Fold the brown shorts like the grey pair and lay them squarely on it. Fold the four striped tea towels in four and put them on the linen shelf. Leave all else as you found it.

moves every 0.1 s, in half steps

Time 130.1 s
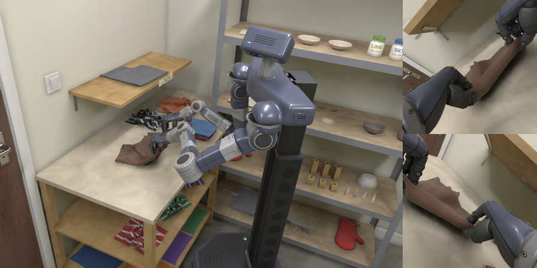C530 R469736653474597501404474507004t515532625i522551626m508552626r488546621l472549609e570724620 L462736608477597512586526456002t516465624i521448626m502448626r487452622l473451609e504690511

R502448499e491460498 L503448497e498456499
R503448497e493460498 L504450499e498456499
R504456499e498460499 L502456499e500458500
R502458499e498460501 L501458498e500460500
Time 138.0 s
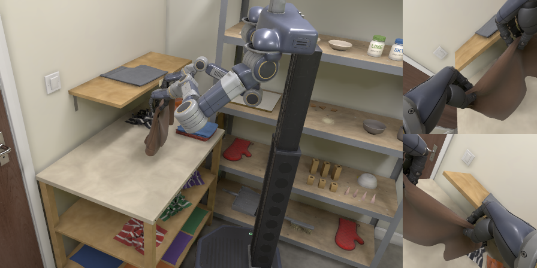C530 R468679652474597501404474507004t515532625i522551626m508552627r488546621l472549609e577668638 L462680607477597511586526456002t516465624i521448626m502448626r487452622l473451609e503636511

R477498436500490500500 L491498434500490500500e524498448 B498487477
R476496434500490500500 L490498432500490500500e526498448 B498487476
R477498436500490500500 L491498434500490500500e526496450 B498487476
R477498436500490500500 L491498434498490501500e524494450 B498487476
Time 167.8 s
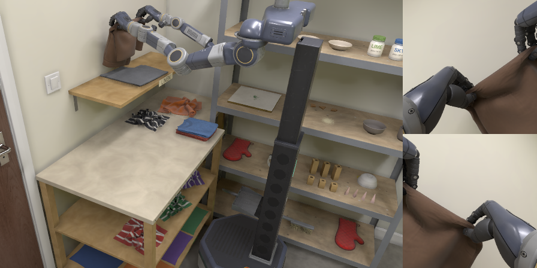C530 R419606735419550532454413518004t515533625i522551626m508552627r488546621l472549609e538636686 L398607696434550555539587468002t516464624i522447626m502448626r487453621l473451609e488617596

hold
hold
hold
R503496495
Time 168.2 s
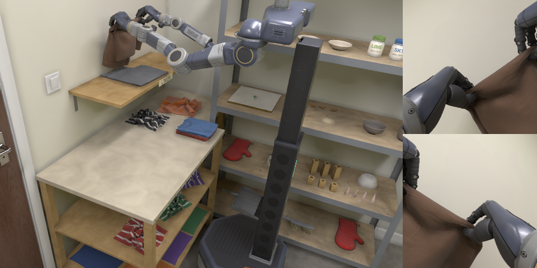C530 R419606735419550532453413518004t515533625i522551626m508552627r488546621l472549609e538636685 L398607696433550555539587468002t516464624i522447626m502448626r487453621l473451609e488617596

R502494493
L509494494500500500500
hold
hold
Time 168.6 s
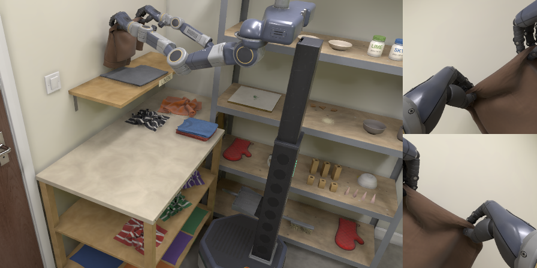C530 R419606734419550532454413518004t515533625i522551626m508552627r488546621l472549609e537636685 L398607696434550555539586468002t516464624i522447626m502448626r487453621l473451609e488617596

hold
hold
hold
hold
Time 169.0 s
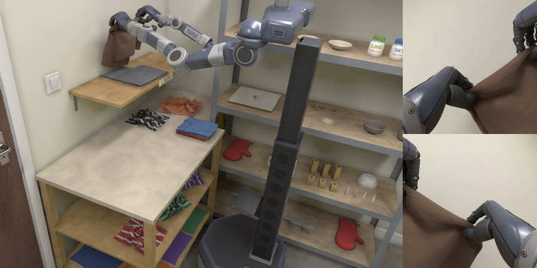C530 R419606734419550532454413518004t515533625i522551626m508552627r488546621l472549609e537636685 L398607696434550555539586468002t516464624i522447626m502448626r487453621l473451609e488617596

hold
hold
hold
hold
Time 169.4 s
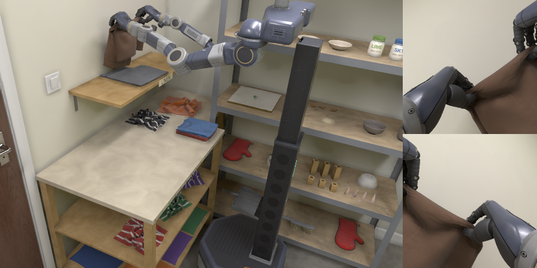C530 R419606734419550532454413518004t515533625i522551626m508552627r488546621l472549609e537636685 L398607696434550555539586468002t516464624i522447626m502448626r487453621l473451609e488617596

hold
hold
hold
hold
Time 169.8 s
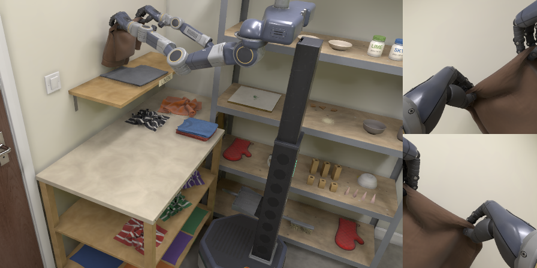C530 R419606734419550532454413518004t515533625i522551626m508552627r488546621l472549609e537636685 L398607696434550555539586468002t516464624i522447626m502448626r487453621l473451609e488617596

hold
hold
hold
hold
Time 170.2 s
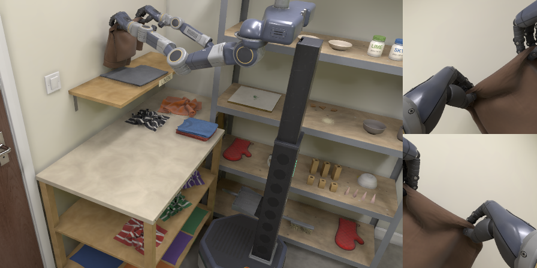C530 R419606734419550532454413518004t515533625i522551626m508552627r488546621l472549609e537636685 L398607696434550555539586468002t516464624i522447626m502448626r487453621l473451609e488617596

hold
hold
hold
hold
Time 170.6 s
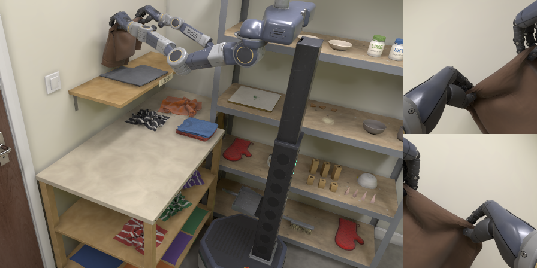C530 R419606734419550532454413518004t515533625i522551626m508552627r488546621l472549609e537636685 L398607696434550555539586468002t516464624i522447626m502448626r487453621l473451609e488617596

hold
hold
hold
hold
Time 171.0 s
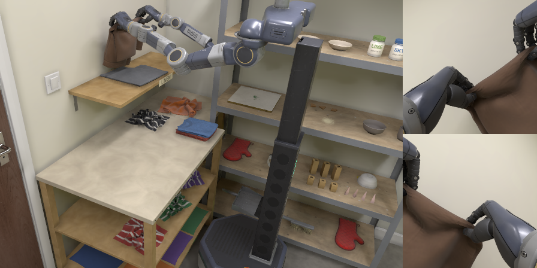C530 R419606734419550532454413518004t515533625i522551626m508552627r488546621l472549609e537636685 L398607696434550555539586468002t516464624i522447626m502448626r487453621l473451609e488617596

hold
hold
hold
hold
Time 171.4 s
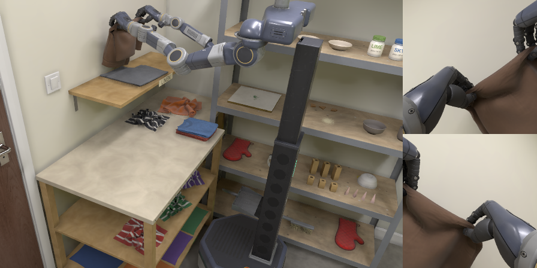C530 R419606734419550532454413518004t515533625i522551626m508552627r488546621l472549609e537636685 L398607696434550555539586468002t516464624i522447626m502448626r487453621l473451609e488617596

hold
hold
hold
hold
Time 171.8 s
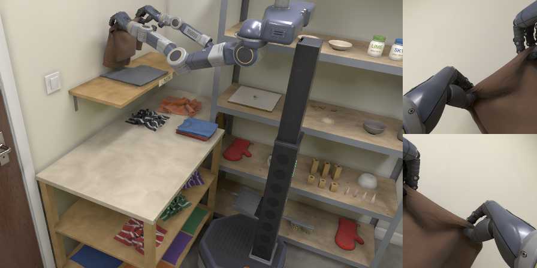C530 R419606734419550532454413518004t515533625i522551626m508552627r488546621l472549609e537636685 L398607696434550555539586468002t516464624i522447626m502448626r487453621l473451609e488617596

hold
hold
hold
hold
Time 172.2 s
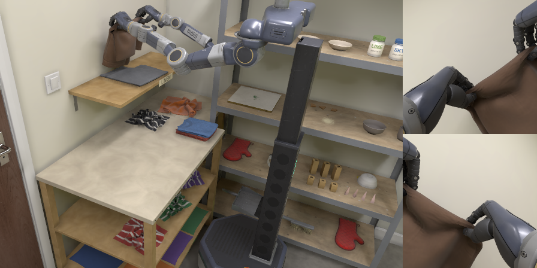C530 R419606734419550532454413518004t515533625i522551626m508552627r488546621l472549609e537636685 L398607696434550555539586468002t516464624i522447626m502448626r487453621l473451609e488617596

hold
hold
hold
hold
hold
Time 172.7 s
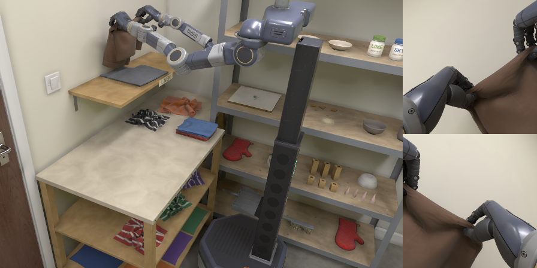C530 R419606734419550532454413518004t515533625i522551626m508552627r488546621l472549609e537636685 L398607696434550555539586468002t516464624i522447626m502448626r487453621l473451609e488617596

hold
hold
R494500493501498502500 L497494490501500502500
R483504492 L488500487501498502500
R481508492 L489508488
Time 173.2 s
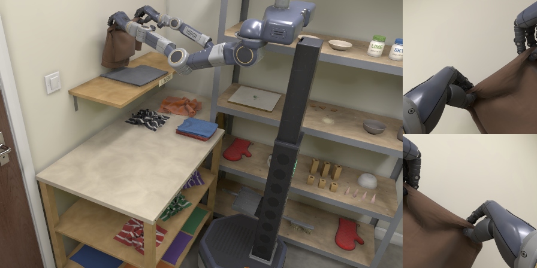C530 R417607734419549532454413517004t515533625i522551626m508552627r488546621l472549609e537635686 L396607695433550555538587468002t516464624i522447626m502448626r487453621l473451609e489618598

R485510491501498502500 L493512489502498501500e510506516
R489512490 L497512488e498494501
R496522493 L503520487e493494487
R502532491 L507526488500500500500e493498487
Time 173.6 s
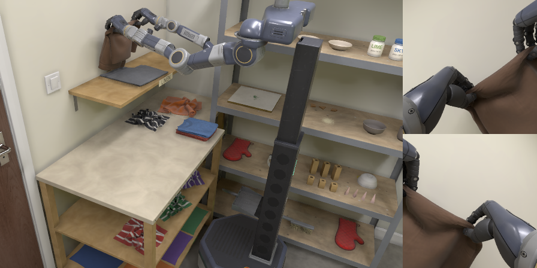C530 R413610732418549531454413517004t515533625i522551626m508552627r488546621l472549609e537634686 L393612694432549555538587469002t516464624i522447626m502448626r487453621l473451609e490618599

R507540494499500498500 L512536489e497506490
R509540494 L514538492498500499500e500508494
R511540495497498497500 L517538494497500497500e505514495
R515538494497498495500 L521536492497500495500e510524497
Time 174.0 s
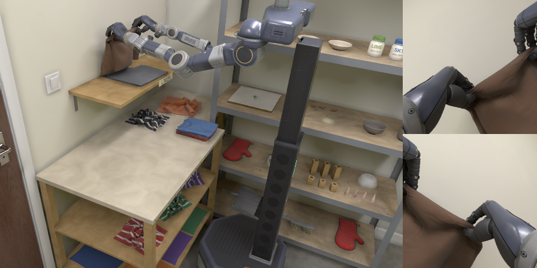C530 R414620732419551530452414517004t515533625i522551626m508552627r488546621l472549609e540638687 L394621692433551554540586468002t516464624i522447626m502448626r487453621l473451609e490621597

R520536491498500494500 L525534491495500495500e516536500
R524534488498500494500 L529534490495500495500
R524532488498500492500 L530530488497500495500
R522528488498500492500 L527524487497500495500e514528490
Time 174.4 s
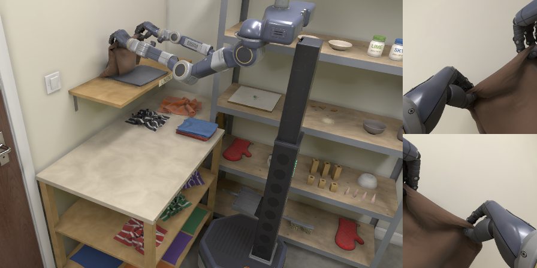C530 R419628730422555529448417519004t515533625i522551626m508552627r488546621l472549609e543643684 L398630691436556552544583465002t516464624i522447626m502448626r487453621l473451609e495630598

R522528490496500493500 L527522487495498495500e494510470
R522530490496500493500 L529526484492500494500
R524532488497500490500e509514479 L529530484494500491500
R527528487497500490500 L529530484496500491500
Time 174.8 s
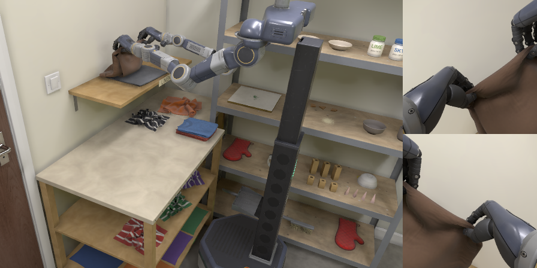C530 R423636728426561528443421521004t515533625i522551626m508552627r488546621l472549609e546647680 L403637688438561549548579462002t516464624i522447626m502448626r487453621l473451609e493632589

R530528488497500490500 L530530488494500493500
R530528488496500493500 L530528488494500493500
R528528489496500491500 L530526488494500491500
R528530489497500488500 L530526488493500489500
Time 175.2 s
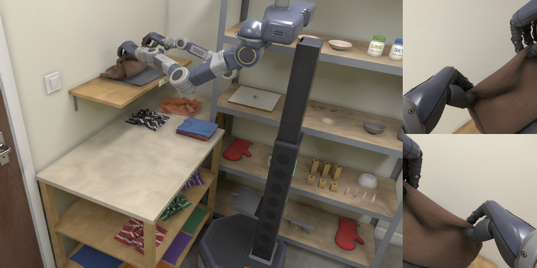C530 R429643725430567526437426523004t515533625i522551626m508552627r488546621l472549609e550651676 L410644686442567546552574458002t516464624i522448626m502448626r487453621l473451609e492633583

R528528489497500488500 L528528489493500489500
R528528489495500489500 L528528489492502492500
R530528488495500489500 L530528488492502492500
R530526488495500489500 L530528488493500489500
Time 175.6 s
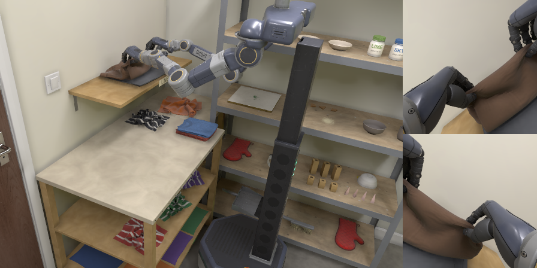C530 R435650723436573524431432525004t515533625i522551626m508552627r488546621l472549609e553654674 L416651683447573542557568454002t516464624i522448626m502448626r487453621l473451609e491633578

R526524489497500490500 L528524489494500491500
R520516491498500492500 L520516491494500493500
R515510494497500495500 L513510495497500495500
L508502498
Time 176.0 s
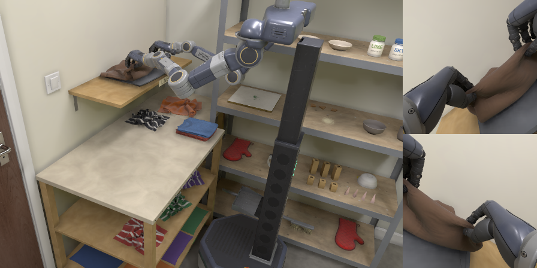C530 R440654721441577522427437527004t515533625i522551626m508552627r488546621l472549609e556656672 L420655681451578539561563452002t516464624i522448626m502448626r487453621l473451609e491633575

R504500499 L504500499
hold
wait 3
L501494498
hold
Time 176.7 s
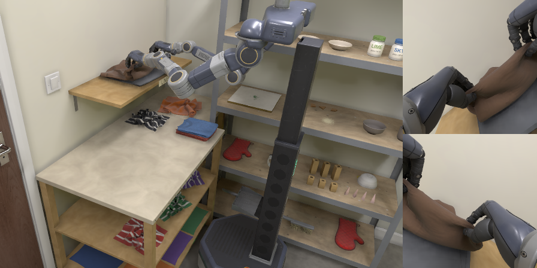C530 R440654721441578522427437527004t515533625i522551626m508552627r488546621l472549609e556656672 L420655681451578539561563451002t516464624i522448626m502448626r487453621l473451609e491633575

hold
hold
R508502498499500498500 L507504496498500499500e493490498
R515508496498500494500 L515508494497502497500
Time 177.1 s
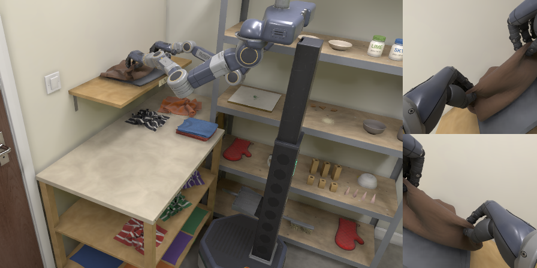C530 R441655721442579521426438527003t515533625i522551626m508552627r488546621l472549609e556657672 L421656681452579539561562451002t516464624i522448626m502448626r487453621l473451609e491632574

R523516492498500492500 L522514490494502493500
R526520489497500490500 L526520489494504491500
R526520489496500491500 L528522489494504491500
R527522491495500489500 L529522490492504492500
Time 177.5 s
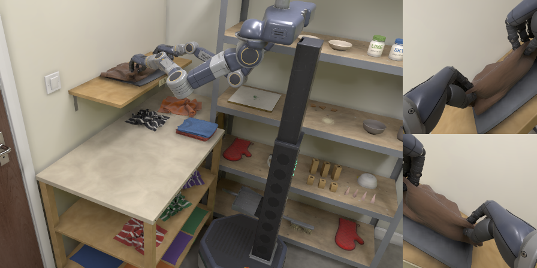C530 R446660719448583519422444529003t515533625i522551626m508552627r488546621l472549609e559658671 L426661679458583536564555446002t517464624i522448626m502448626r487453621l473451609e490632571

R529522490495500487500 L529522490491502490500
R528522489496500486500 L527522491491502488500
R526522489496500486500 L527522491491502490500
R525520491495500487500 L527520491491502490500
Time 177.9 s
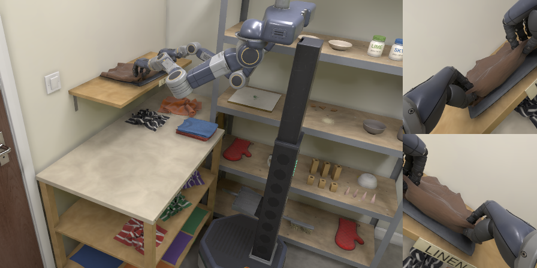C530 R452665717456588517417453531003t515533625i522551626m508552627r488546621l472549609e562660670 L432666677465588531567547442002t517464624i522448626m502448626r487453621l473451609e489631569

R521516492496500491500 L523516492493502489500
R517512494498500492500 L517512494494502493500
R512506497 L512508497
hold
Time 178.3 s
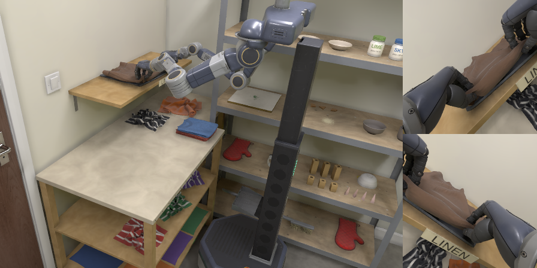C530 R455668716460590515415457531004t515533625i522551626m508552627r488546621l472549609e563661669 L435668676469591528568542440002t517464624i522448626m502448626r487453621l473451609e489630569

hold
R502498499
Rt505541481i497477489 Lt503462482i496525488
R500498500t503529488i498488494m496494495r500505500l498506501 L500500500t502474489i498515493m503505496r500494501l498494501
R496498501t501506497i500508500m497508499r499514501l498518502 L496500501t499498498i499493500m501490499r500486501l498486501
R497500503t500488500i500522500m498521500r500523501l500525500 L497500503t498515500i499481499m501481499r500478501l499475501
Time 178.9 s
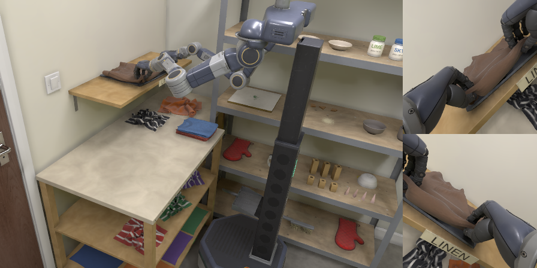C530 R454668716460590515415457531007t515535624i521556626m505557626r487555621l470560611e562660670 L434668676469591528568542440006t517464624i523444627m503443625r487444622l471442610e489630569

R497500503t500484500i500521500m499517499r500520501 L497498503t497519500i497479499m501483499r500478500l501481500
Rt500481500i499519498m499516498r501512500 Lt498520500i498480498m501485500l501489499
Rt500492500i500508499m499507499r500509500l501505499 L500498500t499514499i499492499m501493500r500493499l502494499
Rt500499500i500502500m500503500 Li500499500
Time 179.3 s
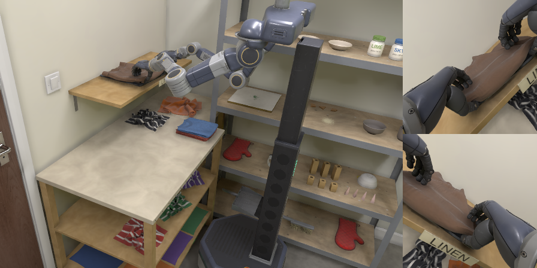C530 R453668716460591515415458531043t515517624i521576625m504575625r488573622l472575609e562660670 L433668676469591528568542440046t515485624i521424625m504425625r487426622l472426610e489629569

Lt500499500
Rr500501500l500501500 Lt501494501i500499501r500503500l500502500
Ri500499500 Lt501487500i500501500m500502500
Lt501482498i500505499m500504499
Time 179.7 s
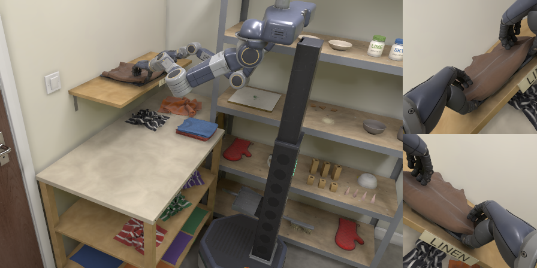C530 R453668716460591515415458531041t515519625i521575626m504575625r488575622l472577609e562660670 L433668676469591528568542440038t515479624i521425626m504426625r487428622l473426610e489629569

Lt501482497i500508499m500505499r500502500l500502500
Lt501490498i500506499m500504499r500503500l500503500
Lt500498500i500502500m500503500r500504500l500504500
R502498499 Lt499503501r500505500l500505500
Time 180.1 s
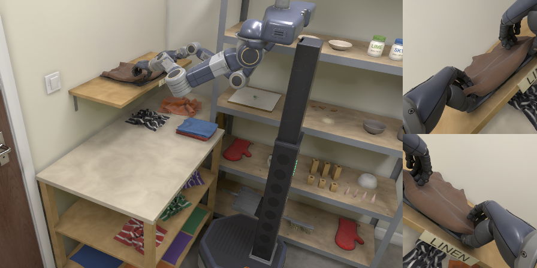C530 R453668716460591515415458531041t515519625i521575626m504575625r488575622l472577609e562660670 L433668676469591528568542440021t516467622i521431625m504431624r487432622l472430610e489629569

Lt499505502
R504488499 L502488499i500499500r500503500e494488502
R504474499501500502500 L503474497501500502500t500503501m500501501l500502499e493486498
R506460500502500506500 L505460495503500505500e494486491
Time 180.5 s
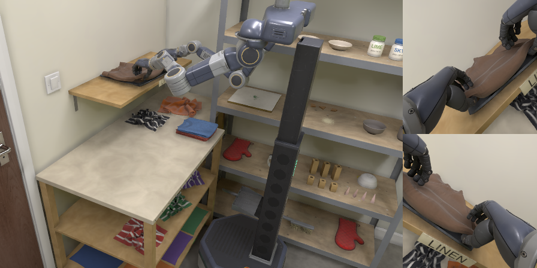C530 R453664716459590515416457531041t515519625i521575626m504575625r488575622l472577609e561660670 L433665676468590529567543440026t515472624i521430625m504432625r487435622l472433609e488628569

R510452499502500508500 L508452492505498505500r500501500
R518452499503502510500 L513452488506496507500
R527454499505502511500 L517454485507494511500t500509501i500496501m500493500r500490500l500489500
R535458501505502513500 L524458479509492512500
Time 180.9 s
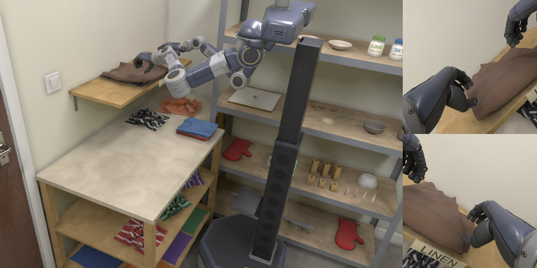C530 R457654716453586519420449531041t515519625i521575626m504575625r488575622l472577609e563660670 L436654673461586532566550445032t515476625i521428625m504429625r487431622l472429609e488628565

R542462501505504513500 L528462474509492510500t500507500
R540470502503504512500 L526470474506492509500m500498500l500497500
R533480502502502508500 L522480480506494507500i500499500e509512485
R519490501 L513490488e504504491
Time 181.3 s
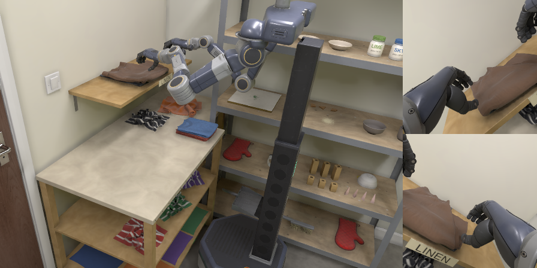C530 R465648717447582522424443531041t515519625i521575626m504575625r488575622l472577609e569663669 L440648668454582534566557451039t515480624i521426626m504425625r487425622l472423609e492633560

R506498500
hold
hold
hold
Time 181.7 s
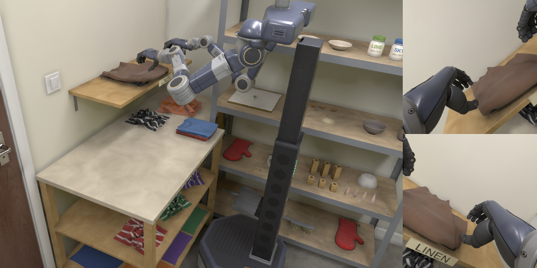C530 R464648717447582522424443531041t515519625i521575626m504575625r488575622l472577609e570663668 L440649668455582534566557451040t515480624i521426626m504425625r487425622l472423609e492633560

hold
L506498498
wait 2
L502500499
hold
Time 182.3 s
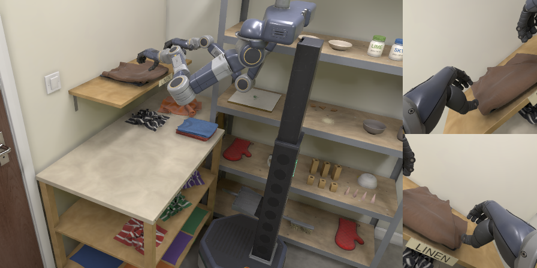C530 R465648717447582522424443531041t515519625i521575626m504575625r488575622l472577609e570663668 L441649668455582534566557451040t515480624i521426626m504425625r487425622l472423609e492634560

hold
R509504496501500504500t500506500i500494500m500495500r500494500l500494500 L510504497501500504500t500495500i500506500m500505500r500505500l500506500
R516510490504498507500 L517510495503500505500
R520516482504498509500m500495500l500494500 L525518493506502509500i500506500m500505500r500505500l500506500
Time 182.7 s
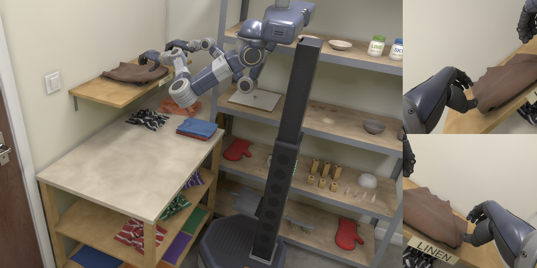C530 R466650716444580523426440530031t515524625i521570626m504570625r488570622l472572609e573664668 L442650668452580536564560452031t515476624i521431626m504430625r487430622l472428609e494636559

R523522477503498512500t500505500i500494500m500495500r500494500l500495500 L531522492507504511500t500496500i500506500m500505500r500505500l500505500
R523526477504498514500t500505500i500494500m500495500r500494500l500495500 L531526494509504510500t500497500i500506500m500505500r500505500l500505500
R520528480505498513500t500505500i500494500m500495500r500494500l500495500 L528528495509502510500t500497500i500506500m500505500r500505500l500505500e541542489
R516530483505496513500t500505500i500494500m500495500r500494500l500495500 L524530496507502511500t500496500i500507500m500505500r500505500l501505500
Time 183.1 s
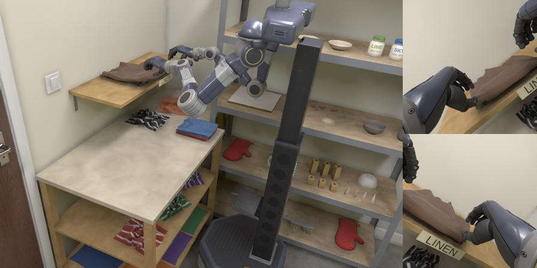C530 R470655711436573524432432526020t515529625i521563626m504565625r488563622l472566609e585667666 L448656667447574542558567454022t516473624i521437626m504435625r487435622l472434609e503646556

R512532484505496511500t500505500i500494500m500495500r500494500l500495500 L518530497507502511500i500506500m500505500r500505500l501505500
R509534487504500509500t500505500i500494500m500495500r500494500l500495500 L516534500506502509500t499496500i500507500m500505500r500505500l500505500
R509534487503500510500t500505500i500494500m500495500r500494500l501495500 L516534500506500507500t499496500i500507500m500505500r500506500l500504500
R509536487502500508500t500505500i500494500m500495500r500494500l501495500 L515534500506500507500t500496500i500507500m500505500r500506500l500504500
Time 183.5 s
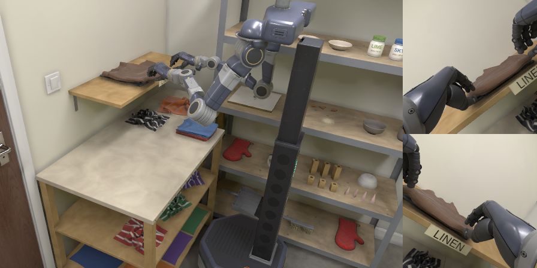C530 R472663708431567526437426523008t515535625i521556626m504559625r488556622l472560609e594668665 L451663667443568546553573457010t515468624i521445626m504441626r487442622l472439609e513654556

R507534488502500508500t500505500i500494500m500495500r500494500l500495500 L513534501506500507500t500495500m500506500r500506500l500505500e539526508
R504528493502500506500t500506500m500495500l500495500 L508528500504500507500t500495500m500506500r500506500l500505500e529518507
R501520496501500504500t500506500i500497499m500495500l500495500 L504520501503500505500t500495500i500502499m500506500l500505500
R501510496t500504499i500496499m500499500 L502510499t500495500l500504500
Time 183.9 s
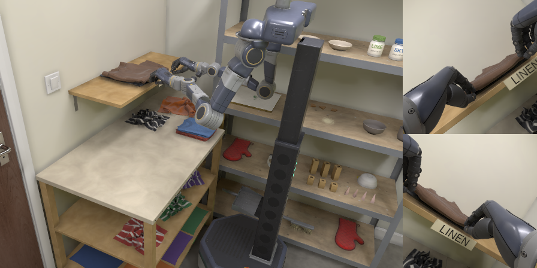C530 R472668707428564526440424523000t515540625i521552626m504553626r488551622l472554609e598668664 L453669667440564548550576460000t515463624i521450625m504448626r487448622l472445609e521659557

Rt501516494i499491496m500496498 Lt500495500
Rt502519491i499489495m500495497 Lt500495500
R502498499t501509497i499494498m500498499 L504500499t500495498i500503499m500501499
Rt501502500i500497499m500501501 Lt502484494i499509497m500504498
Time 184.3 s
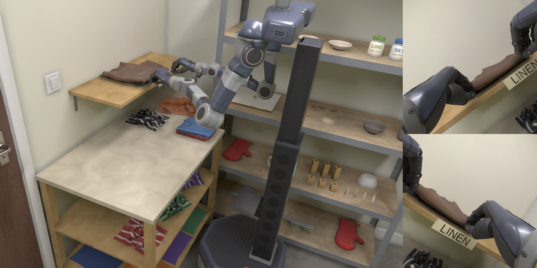C530 R472669707428565526440424523000t514544623i521552626m504551624r488551622l472553609e598668664 L453669667440564548550577460000t515459624i521449626m504450625r487449622l472447609e521659557

Rt501500500 Lt502481491i499512495m500505497
Lt501490497i499507498m500502499
Ri500497499 Lt501499500i499503499m500500499
L499498498t501500500i499502499m501500500
Li500502499m500501500
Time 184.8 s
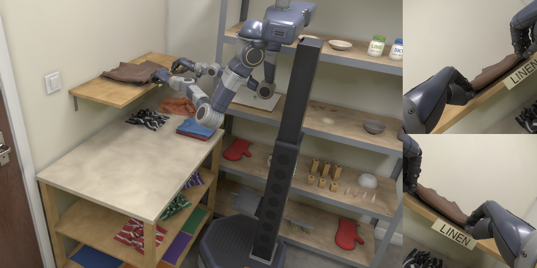C530 R472669707428565526440424523000t515542624i522552626m504552625r488551622l472553609e598668664 L453669667440564548550576460000t514459624i521450626m504450625r487449622l472447609e521659557

hold
hold
R498502501 L498502501t501497499
R492504502 L493504504i500499500m500499500
R485506506 L486506508
